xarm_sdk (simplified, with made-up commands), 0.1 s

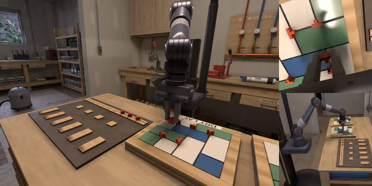R 555 228 79, 0 0 -100, 2 -100 0, 21. Base. Camera 968 419 290, -75 -61 -27, -63 77 2
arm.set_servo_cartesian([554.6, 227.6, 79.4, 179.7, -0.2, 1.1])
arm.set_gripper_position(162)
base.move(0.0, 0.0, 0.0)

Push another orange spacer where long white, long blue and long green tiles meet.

arm.set_servo_cartesian([554.1, 226.8, 61.9, 179.7, -0.1, 1.1])
arm.set_gripper_position(0)
base.move(0.0, -0.1, 0.0)
